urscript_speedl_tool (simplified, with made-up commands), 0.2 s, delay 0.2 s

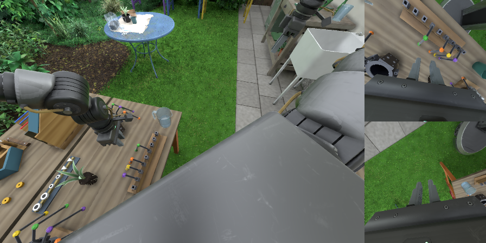R 429 291 586, -12 99 6, -45 0 -89, 16. L -271 498 218, 2 100 -2, 13 -3 -99, 24. Base. Camera 717, 0 84 54, 100 0 0

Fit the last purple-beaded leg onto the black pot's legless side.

right: speedl(in_tool([0.000, 0.000, 0.000, 0.00, 0.00, 0.00]), a=5)
right: rq_move(218)
left: speedl(in_tool([0.068, 0.191, 0.093, 0.02, 0.02, 0.53]), a=5)
left: rq_move(200)
set_base([0.000, 0.000, 0.00])
